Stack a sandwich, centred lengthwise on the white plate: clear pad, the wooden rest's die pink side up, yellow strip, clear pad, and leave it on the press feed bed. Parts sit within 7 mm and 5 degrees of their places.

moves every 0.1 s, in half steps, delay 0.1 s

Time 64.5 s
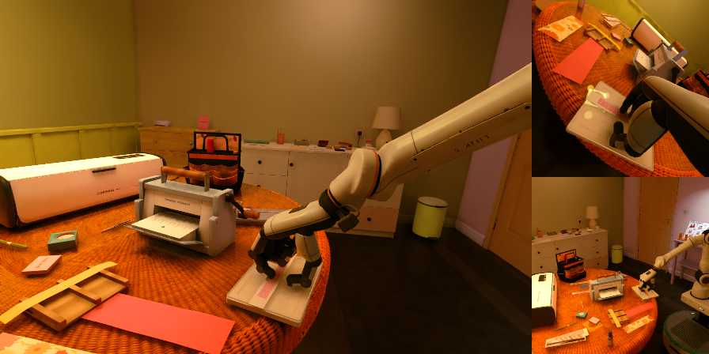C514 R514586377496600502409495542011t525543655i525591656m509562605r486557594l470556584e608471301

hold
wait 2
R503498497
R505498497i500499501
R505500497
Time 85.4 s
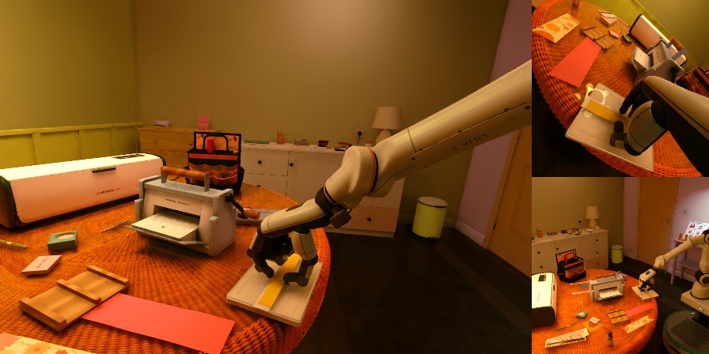C514 R513585377497600501411497545008t525545655i525588657m509562605r486557594l469555584e608471301

R500498500504500507500
R501500498504500507500
R502500499504500507500
R502498499504500507500
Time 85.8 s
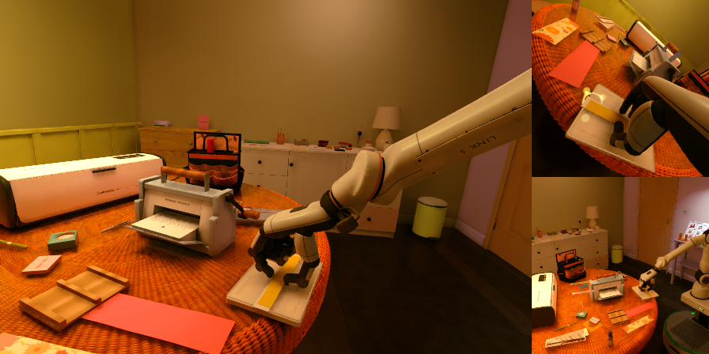C514 R513585377492600504411491545008t525545655i525588657m509562605r486557594l469555584e609471300

R502500499504500507500
R502498501502500507500
R502500501502500507500
R500498500503500505500
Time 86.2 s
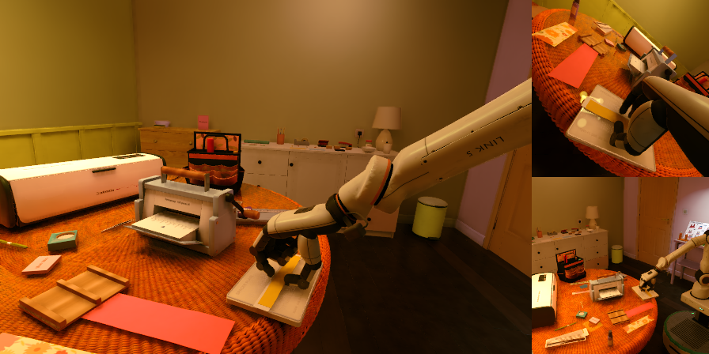C514 R513585377486599507412485545008t525545655i525588657m509562605r486557594l469555584e611471298

R502500499503500505500
hold
hold
hold
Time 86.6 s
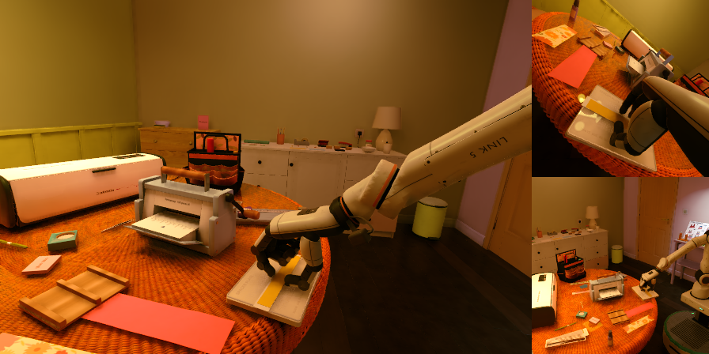C514 R513585377484598508412482544008t525545655i525588657m509562605r486557594l469555584e611471297

Rt500502500i500497500
Rt500502499i500497499m500500499r500500499l501500499
Rt500502500m499500500r500499500l501500500
Ri501498499r500500499
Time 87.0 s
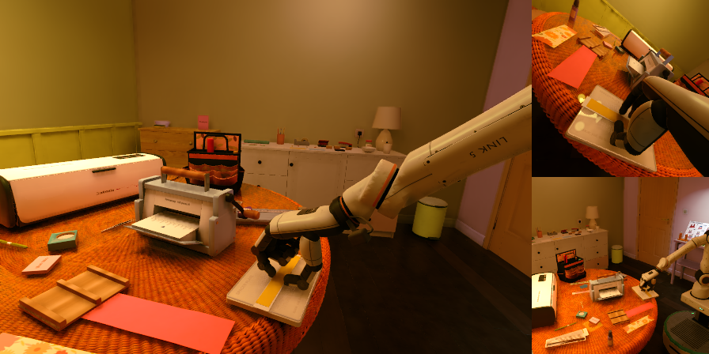C514 R513585377484598508412482544006t525547654i525586657m509562605r486557593l470555584e611471297

R501498498t500501499i500498499m500500497r500500497l500501498
R502498499t500503500i500498500m500500501r500500501l500500501
Rt500501500m501500500r500500499l500500499
R502500499m500500502r500500502l500500502
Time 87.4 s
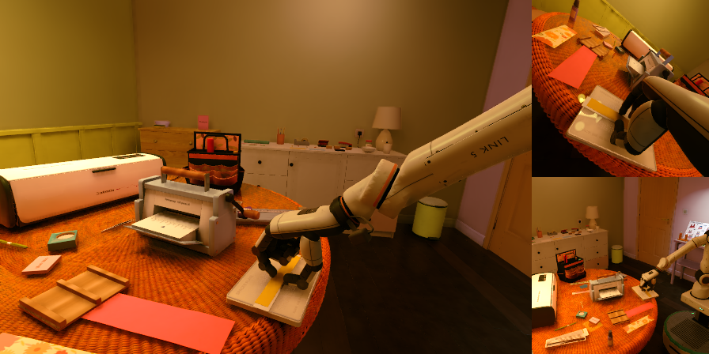C514 R513585377484598508412482544003t525549654i525584656m509561604r486557593l470555584e612471297

R502500499
Rt500501499i500498499m500500499r500500499l501500499
Rt499502500i500498500m500500501r500500501l501500500
Rt500501500i500499500r500500501
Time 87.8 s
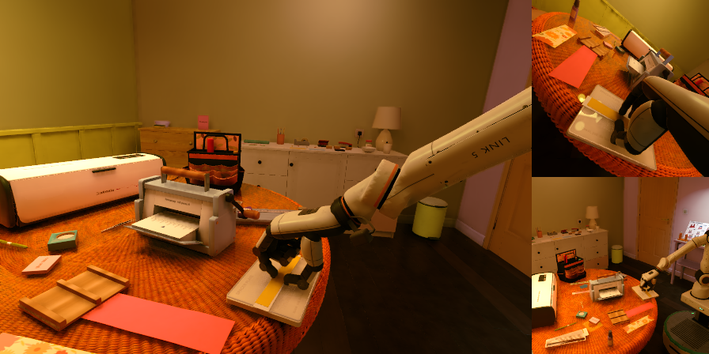C514 R513585376484598508412482544002t525549654i525584656m509561604r486557593l470556584e612471297

Rt500501500i500499500m500501498r500500498l500500499
Rt500499500i500500501m499501501r499500500l500500501
Rt500501499i500498499m500500499r500500498l500500499
Rt500502500i500498500m500500502r500500501l500500501
R502498499t500501500i500498499
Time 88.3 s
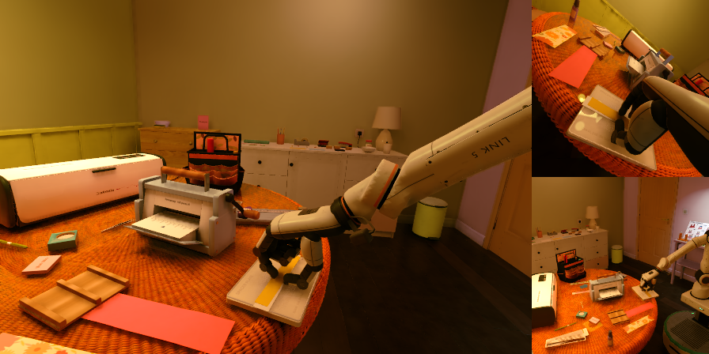C514 R513585376484598508412482544001t524550654i526583656m509562604r486557593l470556584e612471297

R505498497t500501500i500498499m500500497r500501498l501500498
R505498497t500499501i500499500m500500501r500500501l501500500
R505498497t500501500i500498500m500500499r500500499l501500499
Ri500499500m500500497r500500497l500501498
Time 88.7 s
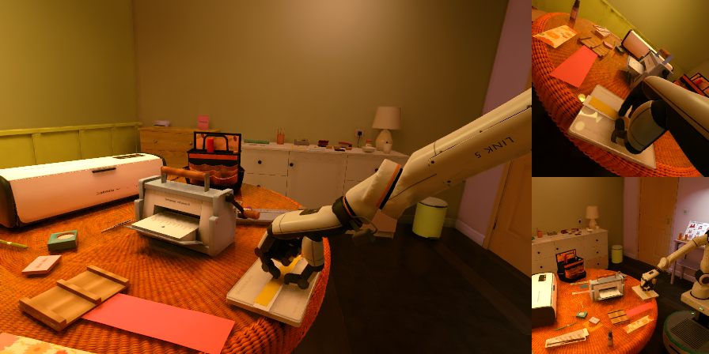C514 R514585376484598508412482544000t525551654i526581656m509561604r486557593l470556583e612471296

Rt500501500i500499500m499501501r500500501l500500501
Ri500501501
R500500500i500501501
Rm500500502
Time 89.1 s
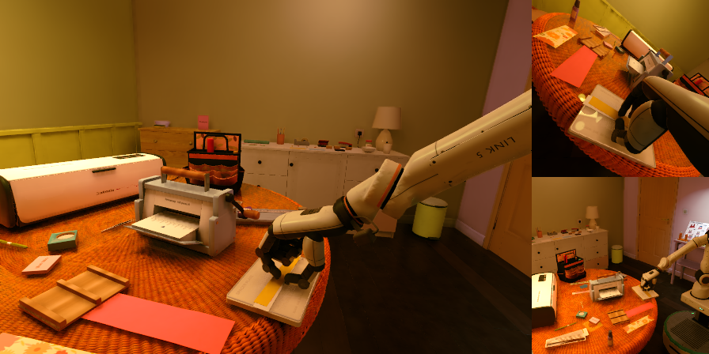C514 R514585376484598508412482544000t525552654i526581657m509562604r486557593l470555584e613471296

R500498500
R500494500t500497500i500503499
R499492498t500492500i499508499
R498492493499500498500
R498496487497498495500
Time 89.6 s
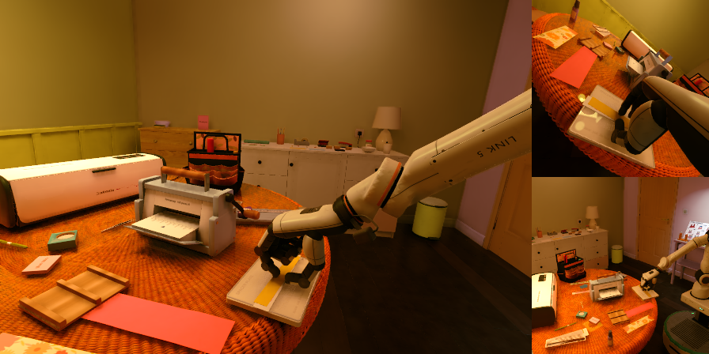C514 R514584376484598508412482544002t525549654i526584656m509562606r486557594l470555584e613471296

R494498484498498493500
R493498481496498493500
R492498479496496493500
R494500477496496493500
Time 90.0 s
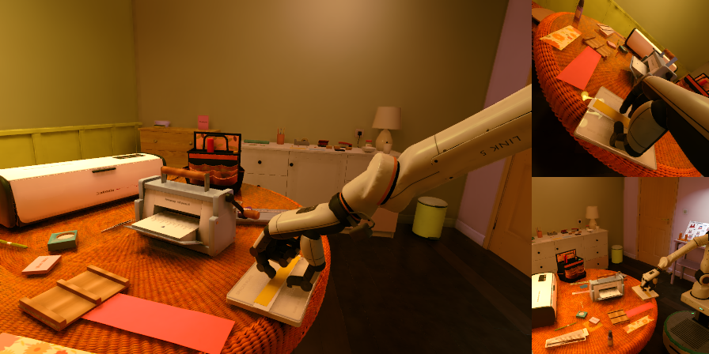C514 R513584372488599506411487544010t525544654i525589656m509562606r486557594l470555584e613471295

R494500477496496493500
R493500479496496493500
R493500481498498493500
R493500479498498493500
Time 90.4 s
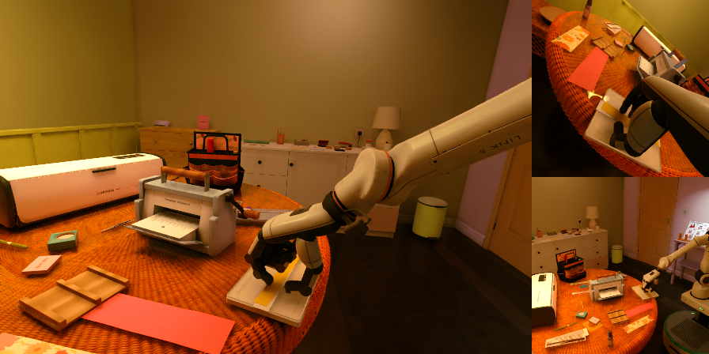C514 R512584368494600503409493541010t525544654i525589656m509562606r486557594l470555584e613471296

R495500480497496495500
R496502486497498495500
R498504493
R499506498
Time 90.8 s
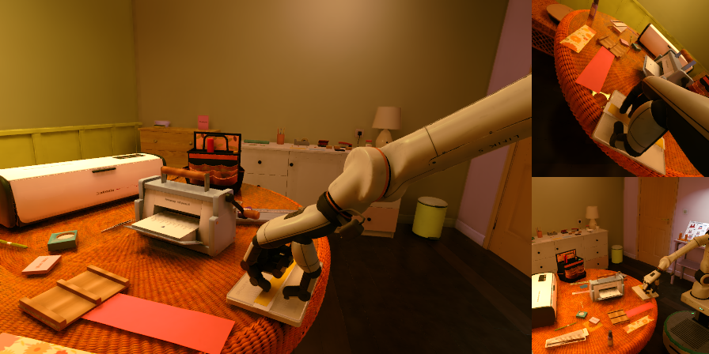C514 R511584364498600501408498540010t525544654i525589656m509562606r486557594l470555584e613471296

R501506498498498499500
hold
hold
R500498500
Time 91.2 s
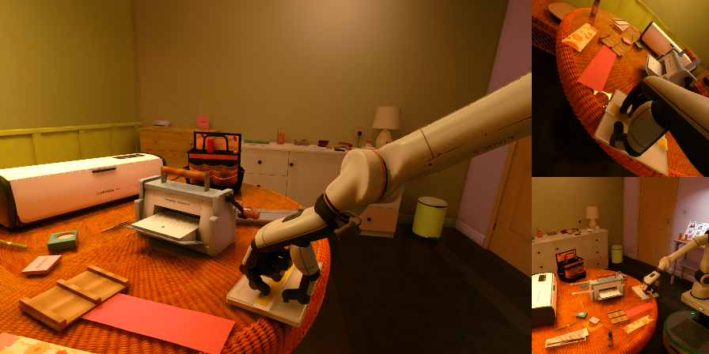C514 R511586363499600500408499539010t525544654i525589656m509562606r486557594l470555584e612471297

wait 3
R500502500
hold
hold
R502500499
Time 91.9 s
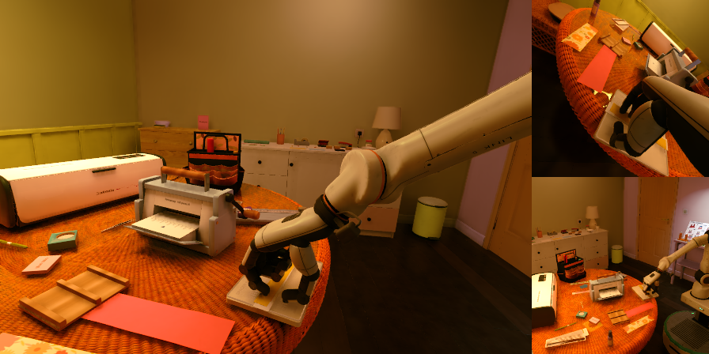C514 R511586363499600500408499539010t525544654i525589656m509562606r486557594l470555584e612471297

R500500500
R500498500
hold
hold
hold
